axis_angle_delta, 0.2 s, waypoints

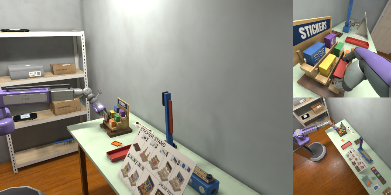R 755 -223 115, 46 -3 -89, -6 -100 0, 51, tips 15 15 122, 23 82 124, 6 80 123, -8 29 65, -17 31 56. Base. Camera 48 -1700 797, 56 76 -31, 81 -59 1

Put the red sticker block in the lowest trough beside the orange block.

position: 0.0 0.0 -1.1; rotation: 0.04 0.02 1.00 0.2; gripper: 3.6; thumb: 0.1 2.8 -0.8; index: 0.0 -0.8 0.0; middle: -0.1 -1.9 -0.5; ring: 0.0 -0.1 0.0; little: 0.0 0.0 0.1
base: 0.0 0.0 0.0
